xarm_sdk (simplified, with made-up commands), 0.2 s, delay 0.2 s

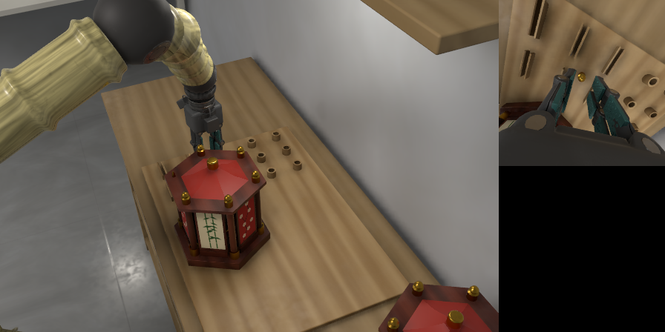R 792 15 86, 0 -1 -100, 100 -6 0, 32. Base. Camera 274 -974 974, 41 64 -65, 81 -58 -5
arm.set_servo_cartesian([792.1, 14.6, 86.0, -180.0, 0.4, 86.6])
arm.set_gripper_position(244)
base.move(0.0, 0.0, 0.0)

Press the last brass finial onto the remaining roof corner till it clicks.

arm.set_servo_cartesian([791.2, 13.5, 76.4, -180.0, 0.4, 86.6])
arm.set_gripper_position(183)
